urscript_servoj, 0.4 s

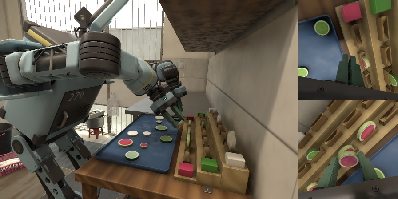R joints 129 12 -108 103 51 -84 -47, 580 -27 93, 69 -12 -71, -45 -84 -30, 40. L joints 122 40 -93 105 74 -80 -53, 570 181 87, 33 0 -94, 82 -50 28, 3. Torso joints 372. Base. Camera 619 -645 310, -25 94 -21, 96 27 3
servoj([2.2508, 0.2173, -1.8773, 1.8029, 0.8942, -1.4605, -0.8203]) # right
rq_move(162) # right
servoj([2.1279, 0.7056, -1.6213, 1.8344, 1.2894, -1.4014, -0.9301]) # left
rq_move(248) # left
set_torso([0.372])
set_base([0.000, 0.000, 0.0000])

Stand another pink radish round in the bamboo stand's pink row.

servoj([2.2480, -0.0434, -2.1223, 1.6591, 0.5284, -1.4222, -0.9414]) # right
rq_move(165) # right
servoj([2.0036, 0.8719, -1.5295, 1.6576, 1.7008, -1.3492, -0.9275]) # left
rq_move(240) # left
set_base([0.000, 0.000, 0.0001])
